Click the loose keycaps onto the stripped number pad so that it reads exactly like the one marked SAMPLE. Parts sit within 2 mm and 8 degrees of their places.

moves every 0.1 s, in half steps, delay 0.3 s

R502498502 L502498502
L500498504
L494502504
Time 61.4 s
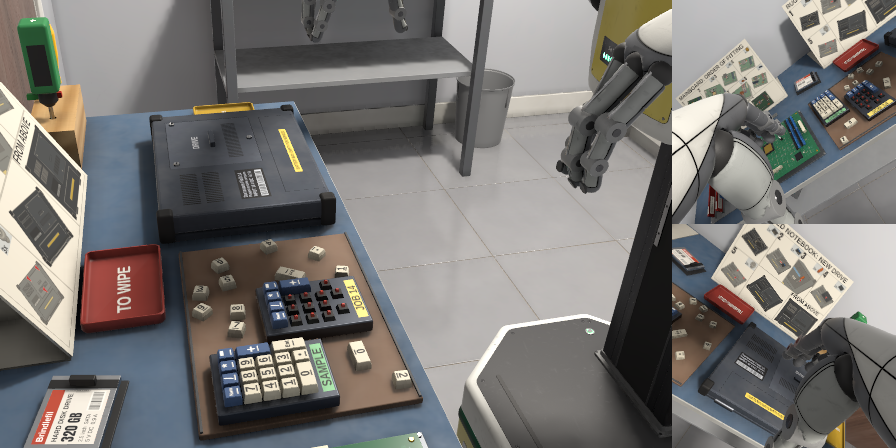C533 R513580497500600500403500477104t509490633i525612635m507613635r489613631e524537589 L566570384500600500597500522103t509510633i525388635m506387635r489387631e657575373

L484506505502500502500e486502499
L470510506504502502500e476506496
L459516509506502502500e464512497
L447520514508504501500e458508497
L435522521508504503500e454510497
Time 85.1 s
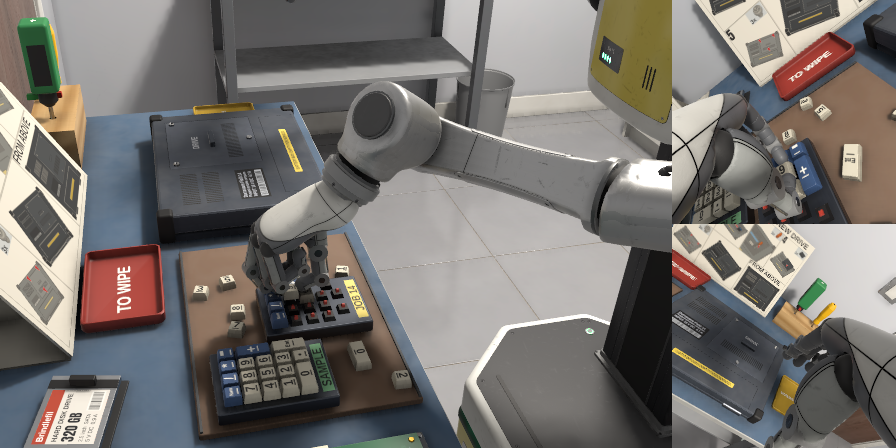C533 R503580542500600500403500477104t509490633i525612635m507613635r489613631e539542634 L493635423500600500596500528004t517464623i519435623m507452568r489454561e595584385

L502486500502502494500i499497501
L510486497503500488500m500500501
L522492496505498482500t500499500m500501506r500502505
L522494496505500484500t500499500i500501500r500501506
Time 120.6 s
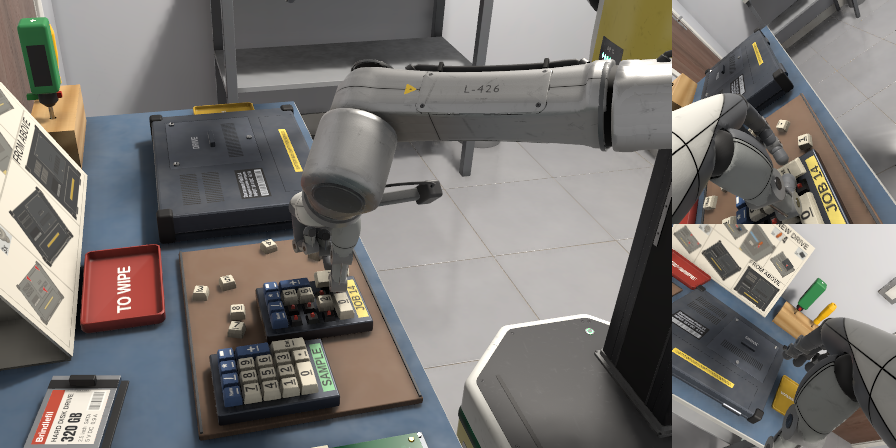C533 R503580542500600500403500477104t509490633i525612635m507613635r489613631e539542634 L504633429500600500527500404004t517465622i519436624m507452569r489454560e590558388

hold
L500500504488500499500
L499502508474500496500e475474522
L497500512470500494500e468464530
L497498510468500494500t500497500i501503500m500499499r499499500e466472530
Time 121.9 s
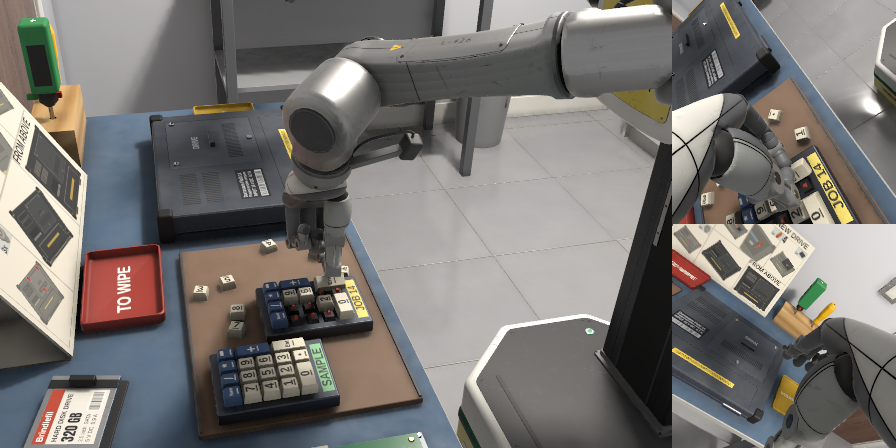C533 R503580542500600500403500477104t509490633i525612635m507613635r489613631e539542634 L503633430506595471526470408000t518457622i520443624m507453580r489456571e583549395

L504490496520498501500t499504500i499495500m499500500r500500499
L506490494526498502500t498510500i498489500m500500502r500500502
L506492494526500506500t498510500i498488500
L506494494525500506500
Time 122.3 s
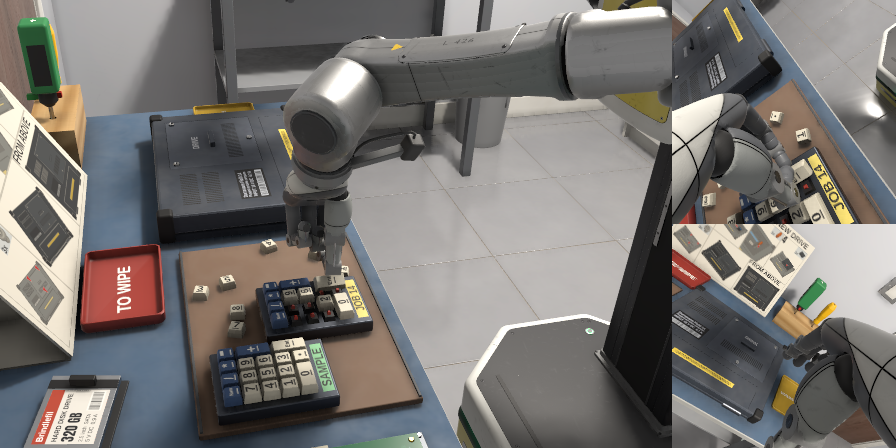C533 R503580542500600500403500477104t509490633i525612635m507613635r489613631e539542634 L503632430505597475526474407000t519456622i520444623m507453578r489456569e583549395

L506498496525500506500
L504500498518500505500
L502502500
hold
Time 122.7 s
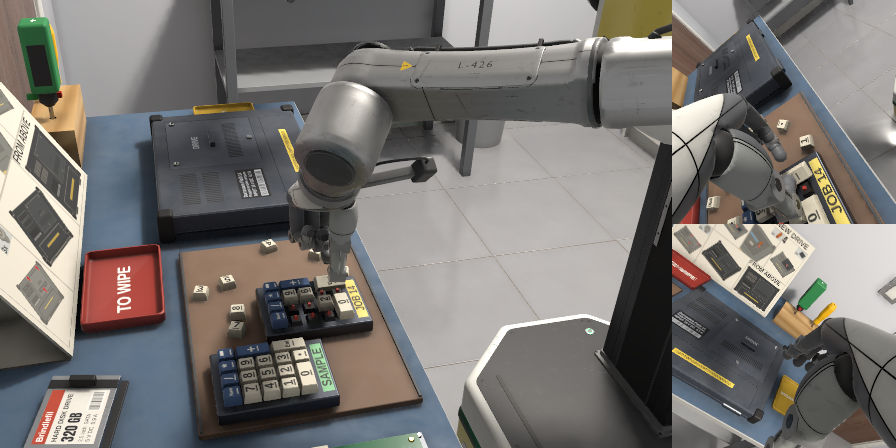C533 R503580542500600500403500477104t509490633i525612635m507613635r489613631e539542634 L504631430501600493527493404008t517466622i518431623m507453580r489456571e588554390

hold
hold
hold
L502508500502498500500
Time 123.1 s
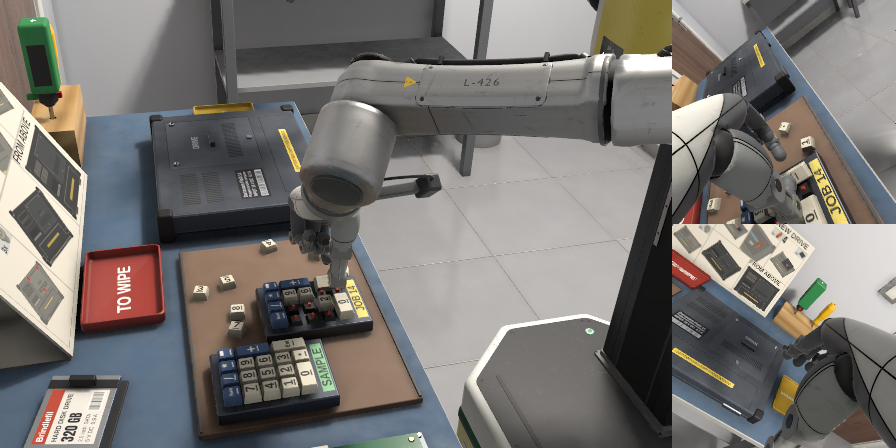C533 R503580542500600500403500477104t509490633i525612635m507613635r489613631e539542634 L504632430500600499527499404008t517467622i518431623m507453580r489456572e590557388

L502516500
L502518500
L502514502e494506504
L502508502e494504504
L502504502e492504505
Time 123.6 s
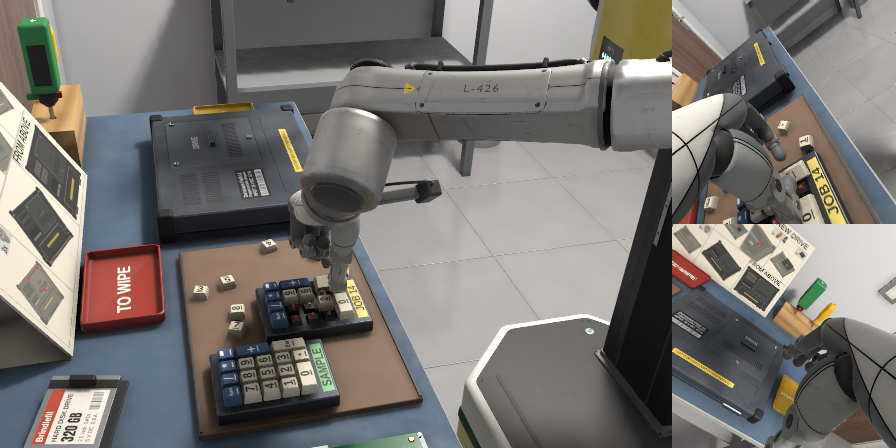C533 R503580542500600500403500477104t509490633i525612635m507613635r489613631e539542634 L504634430500600500528500404008t517467622i518431623m507453580r489456572e590558388

L502504504t500501501
L500504506
L501502508
hold
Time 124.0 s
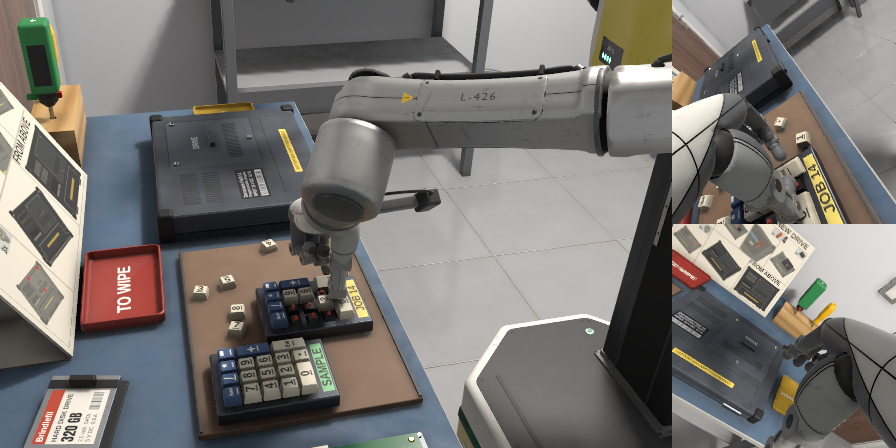C533 R503580542500600500403500477104t509490633i525612635m507613635r489613631e539542634 L504636430500600500528500404008t517467621i518431623m507453580r489456572e589558388

L502502506t500500501
L502502506
Lt500499501
L502502502
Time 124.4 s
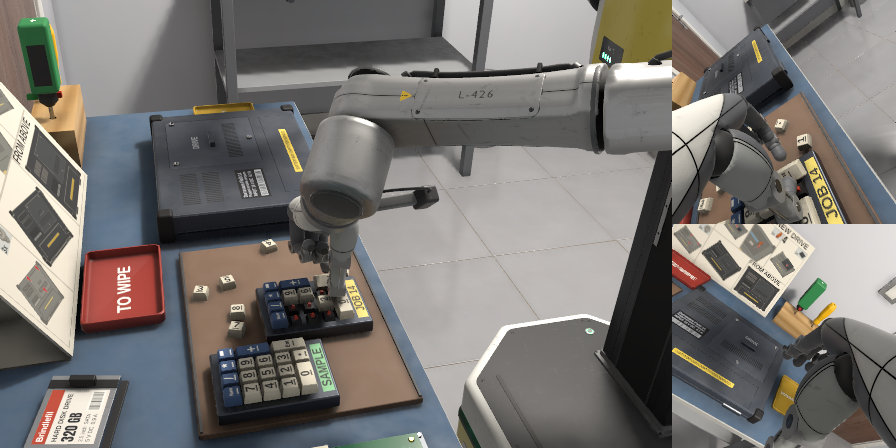C533 R503580542500600500403500477104t509490633i525612635m507613635r489613631e539542634 L504636431500600500528500404010t517468622i518431623m507453580r489456572e589558389

hold
L502502502
Lt500498500
hold
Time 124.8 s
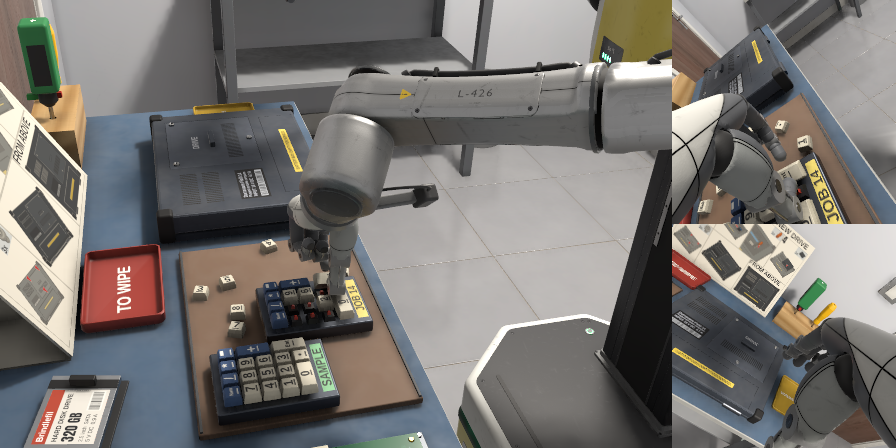C533 R503580542500600500403500477104t509490633i525612635m507613635r489613631e539542634 L504636431500600500528500404010t517469623i518431623m507453580r489456572e589558389

hold
L502500502t500497500
L502498502
L502496504
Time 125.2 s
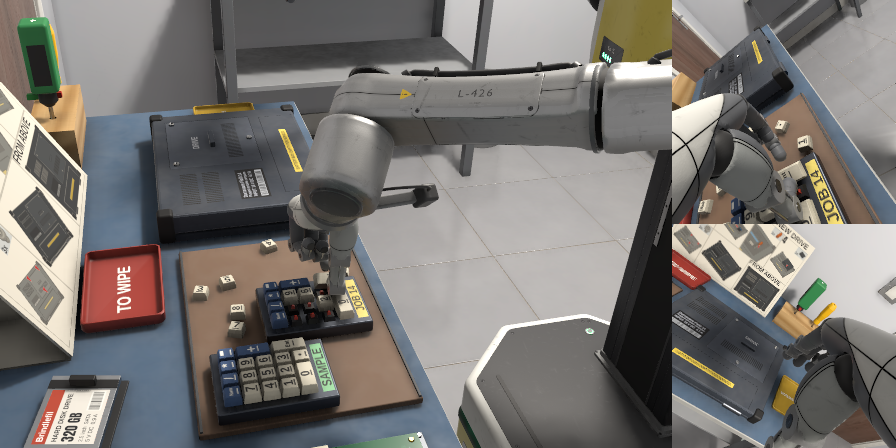C533 R503580542500600500403500477104t509490633i525612635m507613635r489613631e539542634 L504636431500600500528500404010t517469623i518431623m507453580r489456572e589558389

hold
L500498504
hold
Lt501497499
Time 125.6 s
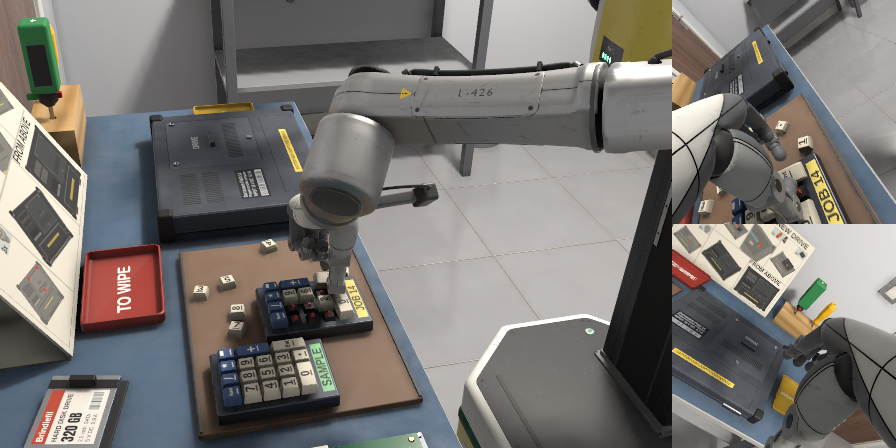C533 R503580542500600500403500477104t509490633i525612635m507613635r489613631e539542634 L504635431500600500528500404010t517468623i518431623m507453580r489456572e589558389

L502500504
hold
hold
Lt500501500
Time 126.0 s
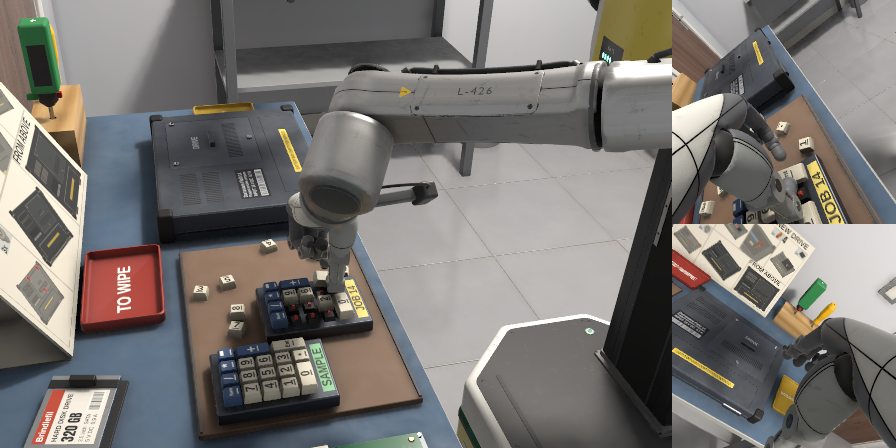C533 R503580542500600500403500477104t509490633i525612635m507613635r489613631e539542634 L504635432500600500528500404009t517468623i518431623m507453580r489456572e588558389

Lt500502500
L504498500498504506500t500499500i500503500
L506502498499512516500t500497500i500502500m500500499r500500499
L508504497500514524500t500500501i500500501m499500500r500501500
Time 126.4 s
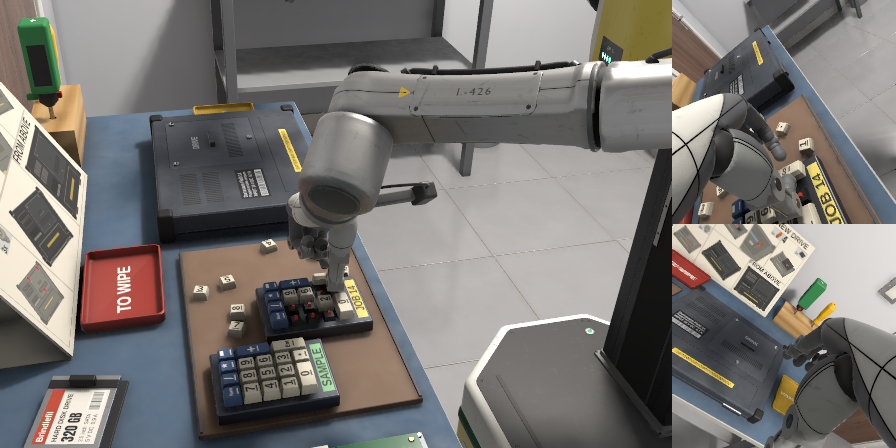C533 R503580542500600500403500477104t509490633i525612635m507613635r489613631e539542634 L504635432500600500528500404007t517466622i518431623m507453580r489456572e588558389

L508502495500508526500t500498500i500503500
L508502495499504520500t501495500i501505500
L506502498499502510500
Lt499500500i500501499r500499500
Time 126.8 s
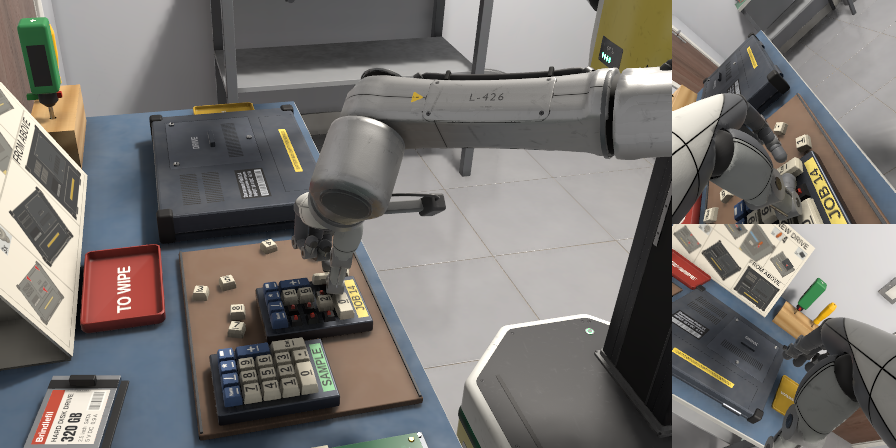C533 R503580542500600500403500477104t509490633i525612635m507613635r489613631e539542634 L504636432490599500521502402005t517465622i518432624m507453580r489456571e592559387

L502502502t500498499i500504498m501500499r500499499
Lt500496498i500506497m501500497r500500497
Lt500496499i501506498m500500496r500500497
Lr500500497
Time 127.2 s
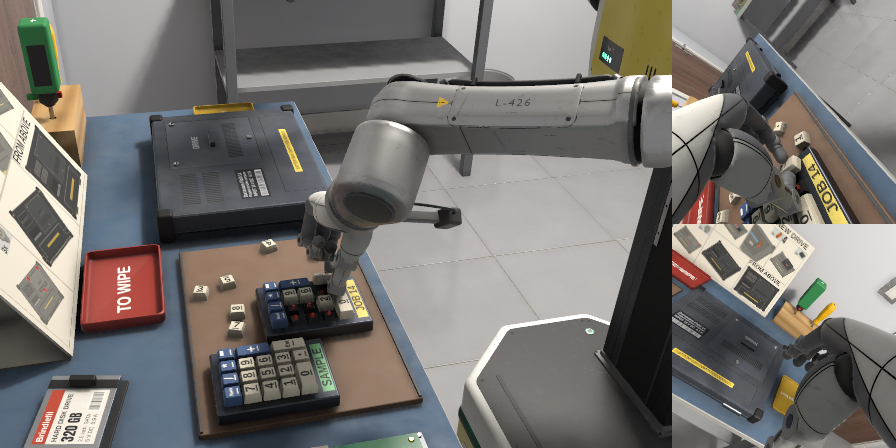C533 R503580542500600500403500477104t509490633i525612635m507613635r489613631e539542634 L504636431480598500519503402002t518462622i519434624m506453580r489457572e596559384

Lt500498499i500503499m500500499r500500499
L502500500t500499500i499500500m500500502r500500502
L502500502496498496500t500501500i500499500e487490509
L500500504483498491500i500499500m500500502
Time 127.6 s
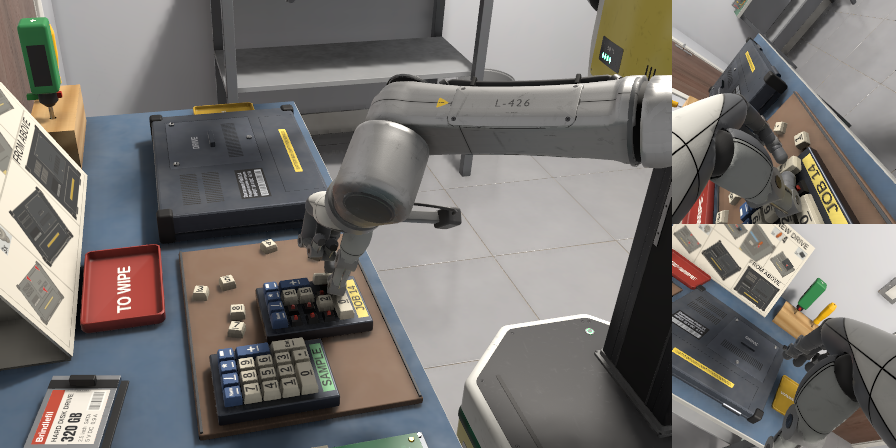C533 R503580542500600500403500477104t509490633i525612635m507613635r489613631e539542634 L504636431481598500519503402002t518463622i519434624m507453576r489456568e596559384

L498500506473498486500t500502500i500499500
L499498508469498484500t500502500i500498500
L499498508469498484500t500503500i500498500
L498498506469496484500
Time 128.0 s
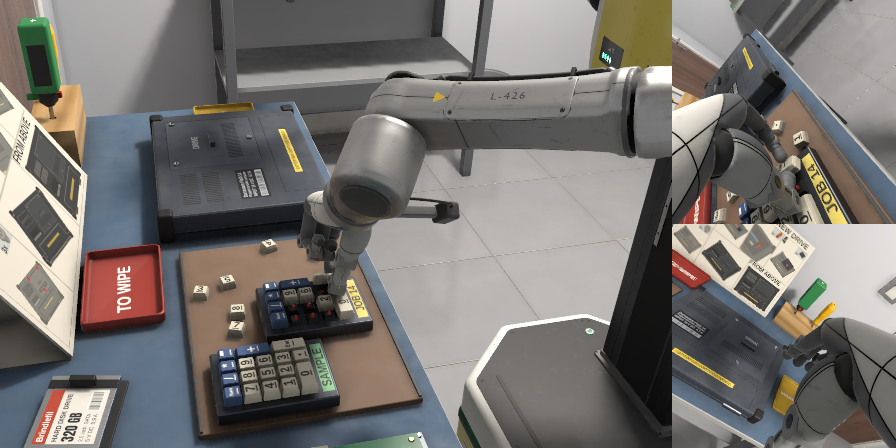C533 R503580542500600500403500477104t509490633i525612635m507613635r489613631e539542634 L504636431484599494520498402003t518463622i518433624m507453578r489456570e594557386

L498498506469496484500t500502500m500500501e451474544
L498498506469498484500r500500501
L498498506475498488500t500501500
L500498504485498493500i500501500m500500501
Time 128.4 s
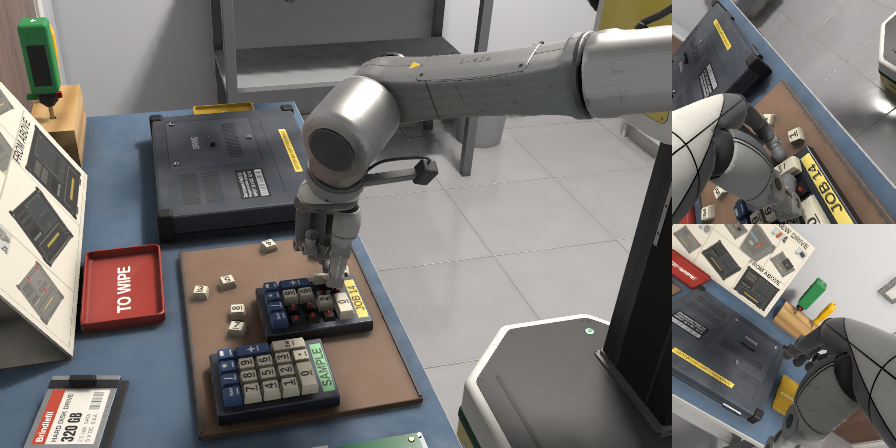C533 R503580542500600500403500477104t509490633i525612635m507613635r489613631e539542634 L504636431496596472520473406007t517466622i518431624m507453578r489456570e585551393

L502498502496500498500
hold
hold
hold
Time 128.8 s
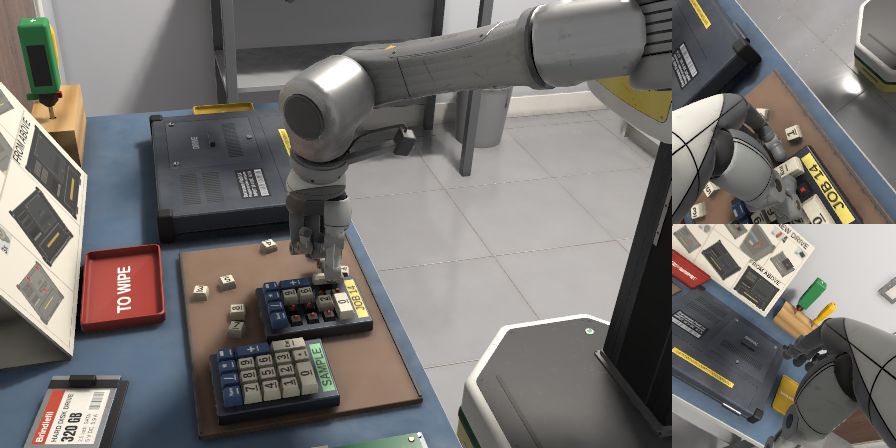C533 R503580542500600500403500477104t509490633i525612635m507613635r489613631e539542634 L504636431506590456518456412008t517467622i518431624m507453579r489456571e578547400

Lt500499501i500502500
Lt500496501i500505500
Lt501495500i500503500
Lt501494500i500500499
Lt500498499i500504498
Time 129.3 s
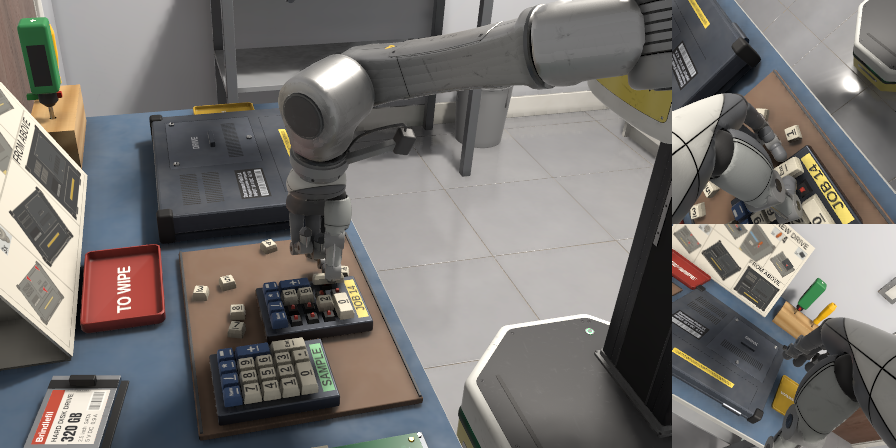C533 R503580542500600500403500477104t509490633i525612635m507613635r489613631e539542634 L504636431505590456518456412008t517467622i518431624m507454580r489456571e578547400

Lt500496498i501507497m500499498r500500498
Lt500495498i501509497m500500496r500500497
Lt500495498r500500497
Lt500494498m500500497r500500497
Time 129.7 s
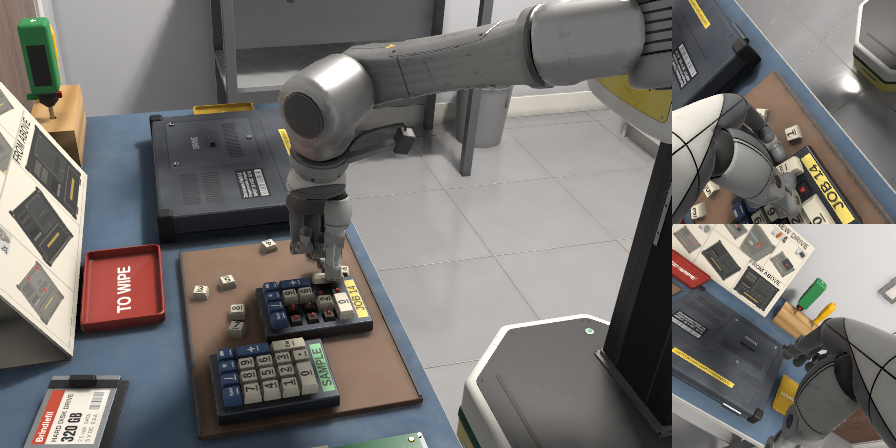C533 R503580542500600500403500477104t509490633i525612635m507613635r489613631e539542634 L504636431505590456518456412004t517463623i518432624m507453580r489456571e578547400

Lt500494498m500500497r500500497
Lt500494498m500500497r500500497
Lt500494498m500500497r500499497
Lt500494498m500500497r500499497
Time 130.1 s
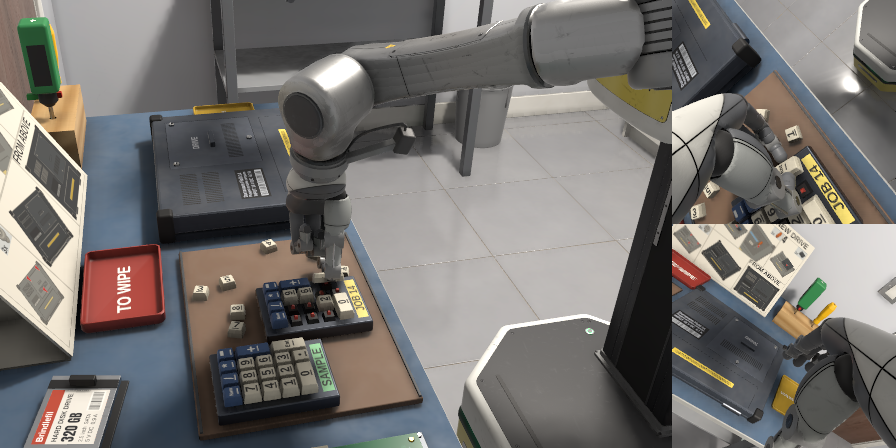C533 R503580542500600500403500477104t509490633i525612635m507613635r489613631e539542634 L504636432505590456518456412004t517463622i518432624m507453576r489456568e578547400

Lt500494498m500500497r500499497
Lt500494498m500500497r500499497
Lt500494498m500499497
Lt500494498r500499499
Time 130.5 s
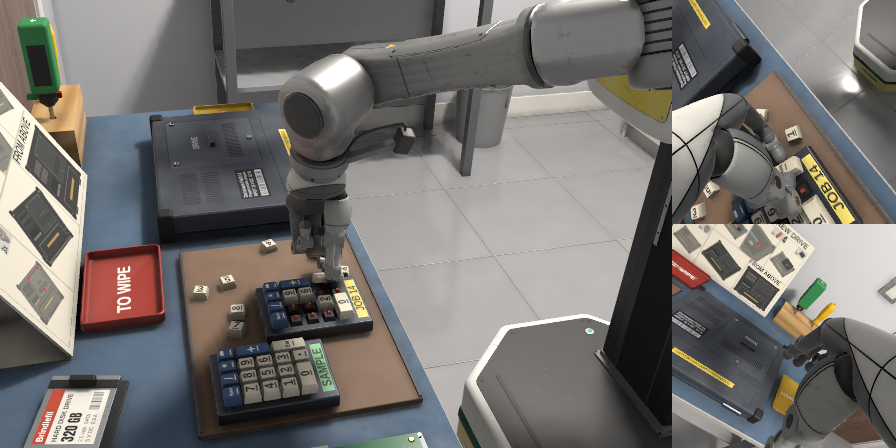C533 R503580542500600500403500477104t509490633i525612635m507613635r489613631e539542634 L504636432505590456518456412004t517463622i518432624m507453572r489456564e578547400

Lt500494498m500499499r500499499
Lt500494498m500499499
Lt500494498
Lt500494498
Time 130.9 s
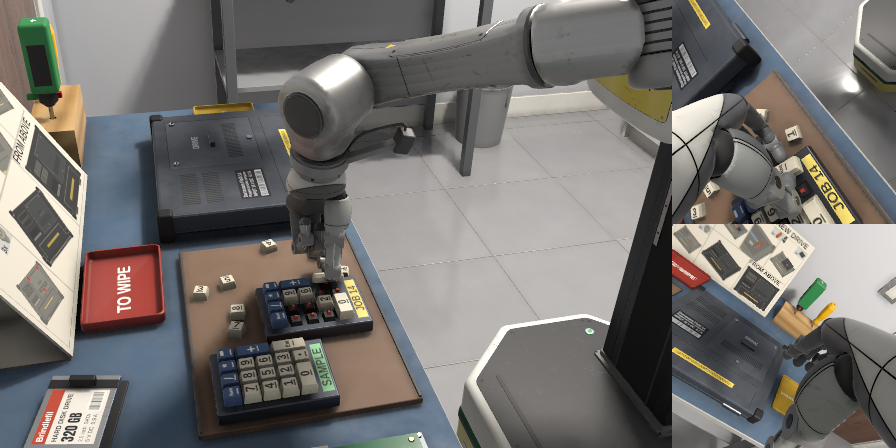C533 R503580542500600500403500477104t509490633i525612635m507613635r489613631e539542634 L504636432505590456518456412005t517463622i518432624m507452568r489454560e578547400

Lt500494498
Lt500495498
Lt500495498
Lt500495498i502509496
Lt500495499
Lt500495499
Lt499495499
Lt499495498
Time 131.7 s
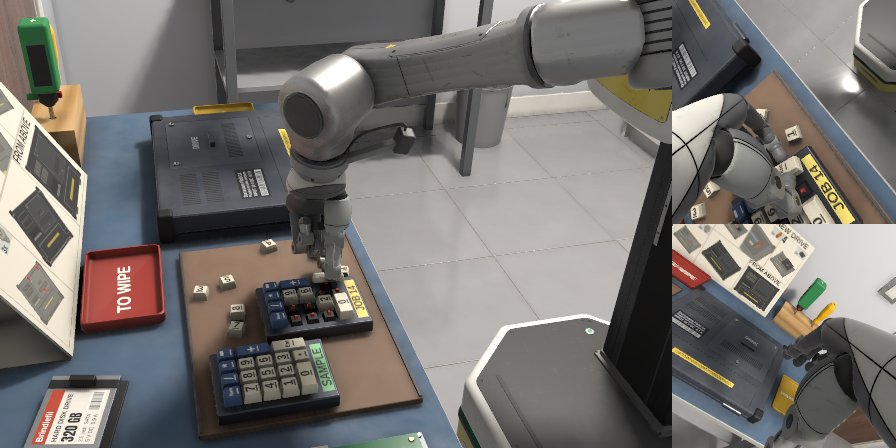C533 R503580542500600500403500477104t509490633i525612635m507613635r489613631e539542634 L504636432505590456518456412005t517463622i518432624m507451567r489454560e578547400

Lt499495498
Lt499495498
Lt499495499
Lt499495499
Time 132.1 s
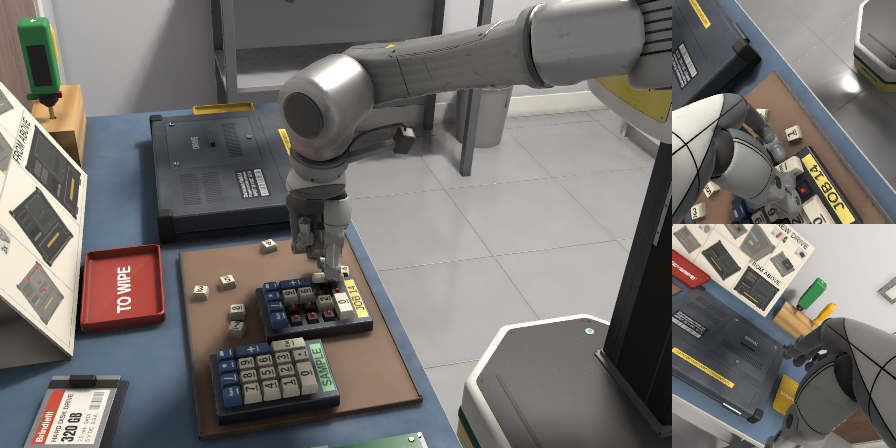C533 R503580542500600500403500477104t509490633i525612635m507613635r489613631e539542634 L504636432505590456518456412005t517463622i518432624m507451567r489454560e578547400

Lt499495499
Lt499495498
Lt499495498
Lt499495498
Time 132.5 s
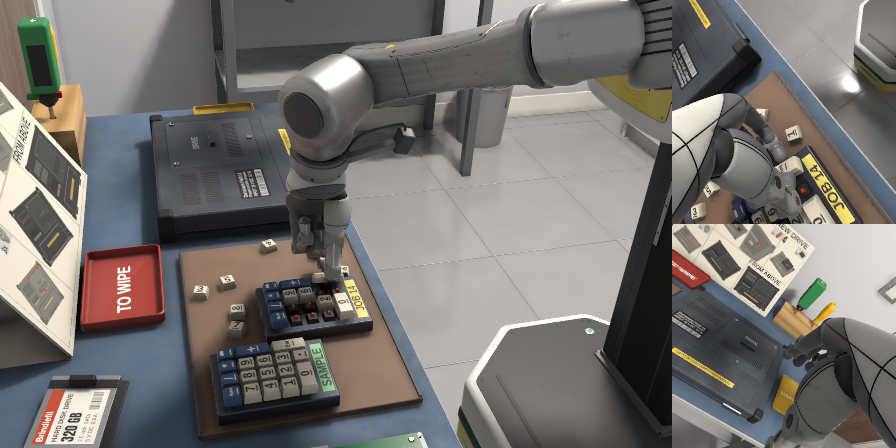C533 R503580542500600500403500477104t509490633i525612635m507613635r489613631e539542634 L504636432505590456518456412005t517463622i518432624m507451567r489454560e578547400

Lt499495499
Lt499495499
Lt499495499
Lt499495498
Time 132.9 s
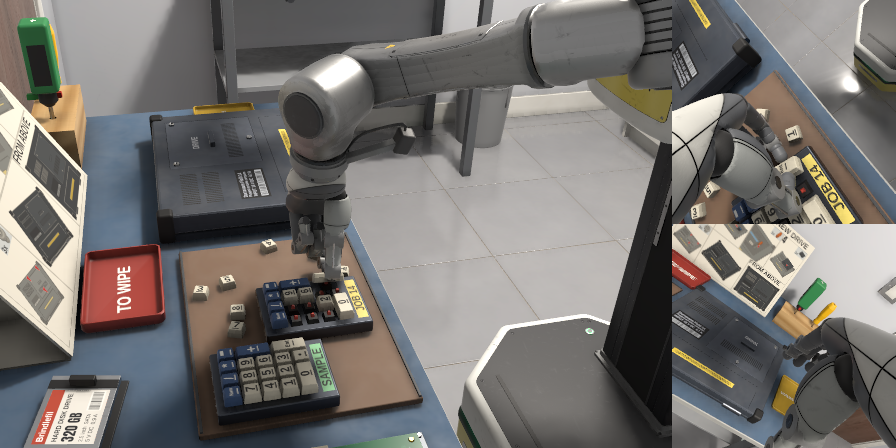C533 R503580542500600500403500477104t509490633i525612635m507613635r489613631e539542634 L504636432505590456518456412005t517463622i518432624m507451567r489454560e578547400

Lt499495498
Lt499495499
Lt499495499
Lt499495499
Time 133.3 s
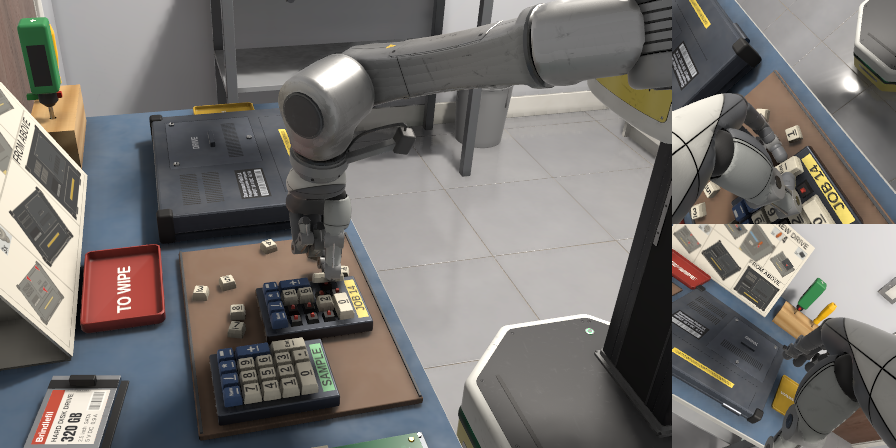C533 R503580542500600500403500477104t509490633i525612635m507613635r489613631e539542634 L504636432505590456518456412005t517463622i518432624m507451567r489454560e578547400

Lt499495498
Lt499495498
Lt499495499
Lt499495499
